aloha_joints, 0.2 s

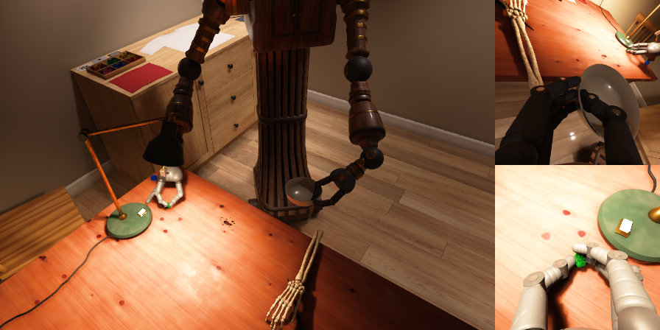R joints -7 33 69 -152 20 -86, 518 -563 19, 69 -20 -69, -21 -97 8, 10, tips 0 -11 142, 23 2 140, 0 17 146, -23 89 140. L joints 37 -6 27 64 -60 10, 654 -27 86, 22 -84 -50, -83 -44 36, 0, tips 0 8 144, 23 -4 145, 0 -7 146, -23 -3 145. Torso joints 884. Camera 1413 -305 955, -75 5 -66, 12 99 -6
[0.648, -0.101, 0.464, 1.110, -1.051, 0.169, 0.00, 0.000, 0.008, 0.144, 0.023, -0.004, 0.145, 0.000, -0.007, 0.146, -0.023, -0.003, 0.145, -0.114, 0.575, 1.196, -2.651, 0.345, -1.494, 0.08, 0.000, -0.011, 0.142, 0.023, 0.002, 0.140, 0.000, 0.017, 0.146, -0.023, 0.089, 0.140, 0.884]

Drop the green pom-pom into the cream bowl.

[0.644, -0.100, 0.471, 1.110, -1.052, 0.175, 0.00, 0.000, -0.012, 0.133, 0.023, 0.005, 0.140, 0.000, 0.010, 0.138, -0.023, 0.010, 0.138, -0.108, 0.571, 1.193, -2.649, 0.347, -1.503, 0.00, 0.000, -0.005, 0.140, 0.023, 0.006, 0.142, 0.000, 0.003, 0.141, -0.023, 0.084, 0.143, 0.885]
